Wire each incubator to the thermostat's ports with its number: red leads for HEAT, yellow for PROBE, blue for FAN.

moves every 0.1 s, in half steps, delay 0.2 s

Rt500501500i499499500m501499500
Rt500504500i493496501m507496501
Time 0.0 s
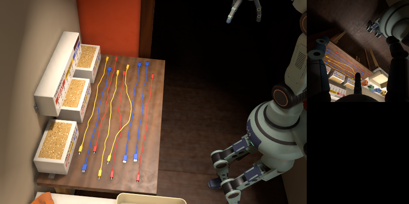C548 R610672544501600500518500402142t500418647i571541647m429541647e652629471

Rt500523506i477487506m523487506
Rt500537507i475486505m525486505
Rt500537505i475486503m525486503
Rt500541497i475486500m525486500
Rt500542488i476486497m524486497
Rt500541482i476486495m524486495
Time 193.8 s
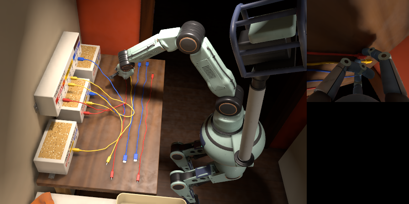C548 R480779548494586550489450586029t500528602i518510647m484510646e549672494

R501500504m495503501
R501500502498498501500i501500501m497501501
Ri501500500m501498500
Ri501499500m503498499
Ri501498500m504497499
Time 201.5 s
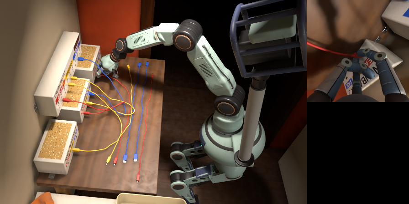C548 R447773541446584505417445507017t500528602i510500642m489500643e547675502

hold
R494500500
R490500502
R490500502499498503500
R488500502
R488502502
R485502501
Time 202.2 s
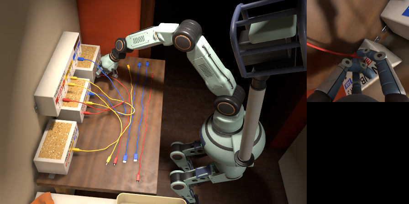C548 R446773541445583504417445507017t500528602i510499642m489499642e546676503

R484502502
R485502501
hold
R490500502
hold
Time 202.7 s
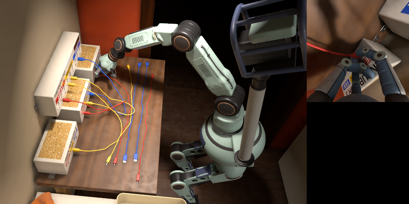C548 R445773541445583504417445507018t500528602i510497641m489497641e545677503

hold
R492502501
hold
R494502500
R500502500
R506502500
hold
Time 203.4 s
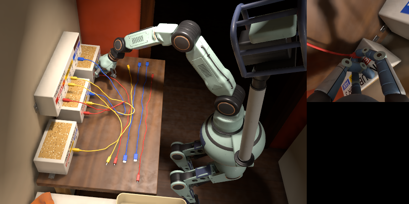C548 R445773541445583504417445507018t500528602i510497641m489497641e545677503

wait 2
Rt500500501i496503498m505502497
Rt500499500i510506499m490506499
Rt500500499
R500500500t500500499i510506498m490505498
Ri509507502m492506501
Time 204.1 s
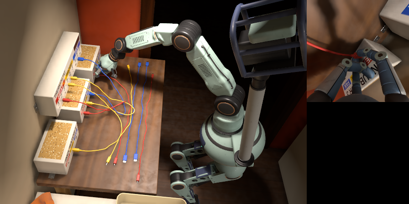C548 R445773541445583504417444507022t500528602i514502641m485502641e546676503

Rt500500501i502505505m499505504
Ri497503504m503504504
Ri496502504m505502504
Ri497501502
Ri498501502m502501502
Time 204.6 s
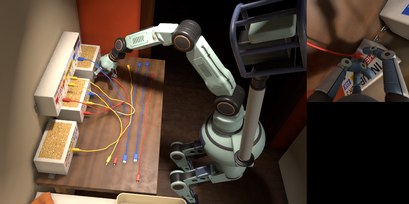C548 R445773541445583504417445507033t500528602i521509644m479509644e546676503

Ri497502502
Ri496503502
R500498500i496504502
R506486500i497506501m501502501
R516470498i499506499m501501500
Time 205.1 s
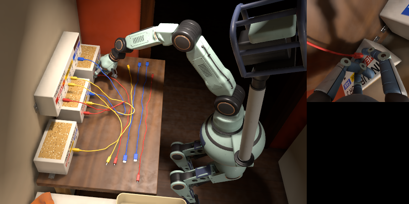C548 R446773541445583504417445507030t500528602i517509647m481510646e546676503

R528450496i503505498
R529450493i504499498m500499499
R518474496i503497500
Ri501496500
hold
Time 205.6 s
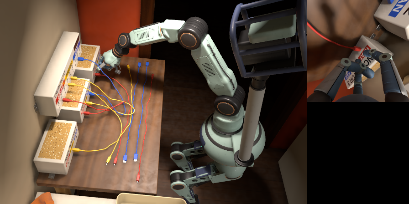C548 R451763540444583504417444507031t500528602i518514646m482511646e553670500

hold
R506492498i500499500
R511480496
R529450491
R545424483
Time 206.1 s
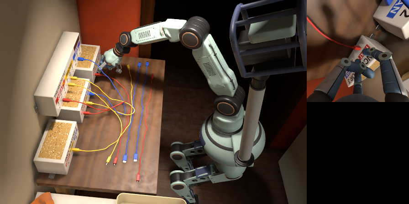C548 R452762539445583504417444507030t500528603i518511646m482510646e554669499

R550412473
R547416461500498500500
R540430442499490498500
R531448422499480498500
R519470408499472498500
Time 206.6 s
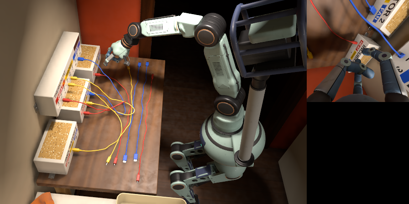C548 R463742532444583503417444505030t500528602i518510646m482510646e571658490

R510486400501470497500
R504496398501470497500
R501500395499470498500
R502500397497472499500
R502500397499472498500
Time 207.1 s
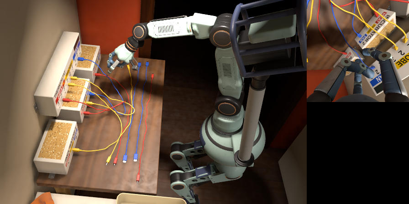C548 R468736506446584490418446484030t500528602i518510646m482510646e579655484

R504500396499470498500
R503500394499470498500
R502500397499470498500
R502498397499470498500
R502500397499472498500
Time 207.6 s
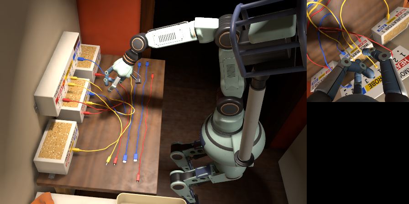C548 R469736477452585477424447462030t500528602i518510646m482510646e580655482

R502500397499472498500
R501500395500470500500
R501500395500470500500
R501502395500470500500
R503510399499470498500
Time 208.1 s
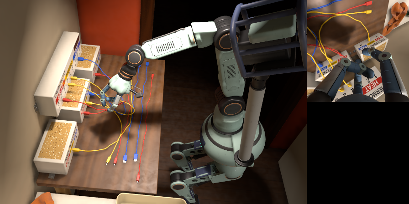C548 R470736448461586466437448442030t500528602i518510646m482510646e576656479

R502532408499466498500
R501556423500464500500
R500580449500466500500
R500596470500470500500
R500600483500472500500
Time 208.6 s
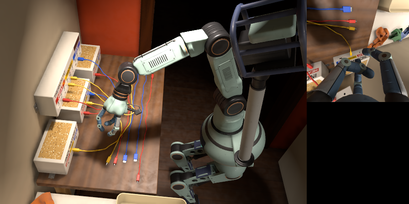C548 R471746423475587457457450425030t500528602i518510646m482510646e563662474

R500596489500476500500
R500574496500486500500
R500548500
R501524502
hold
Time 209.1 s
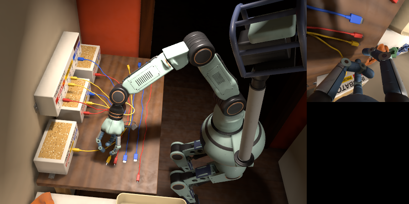C548 R471769419484587453473450418030t500528602i518510646m482510646e552669471

hold
hold
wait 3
R499508492
R496520484
R496526482498500501500
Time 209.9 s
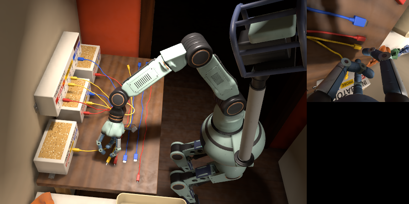C548 R471771419484587453473450418030t500528602i518510646m482510646e551670470

R494528485
R496526491
R499520498
R505514507
R509508514
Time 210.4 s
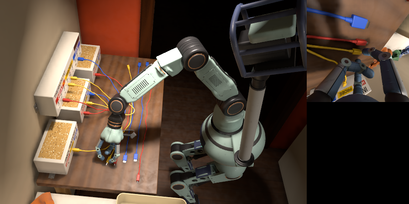C548 R470778416484586452473450418030t500528602i518510646m482510646e547673468

R510504515
R509502514
hold
hold
R500500500
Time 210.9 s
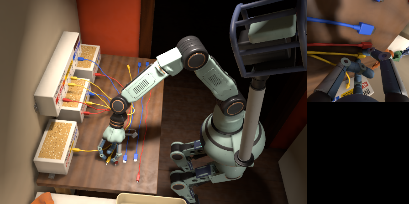C548 R473780419484586452473449418030t500528602i518510646m482510646e548672469

hold
hold
R499498498502498499500
R497496499502496499500
hold
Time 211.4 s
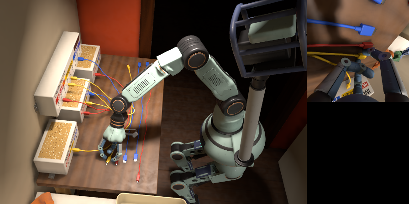C548 R473780419484586452473450418030t500528602i518510646m482510646e548672469

hold
hold
Ri484491495m515491495
Ri480489489m520489489
Ri480489488m519489489
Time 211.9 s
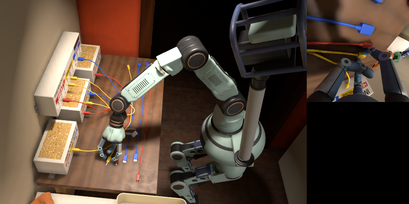C548 R472779419485587453474450417027t500528602i516509646m484509646e548672469

Ri479491486m520491486
Ri478495485m522494485
Ri477497486m523497486
Ri477499486
Rt500500499
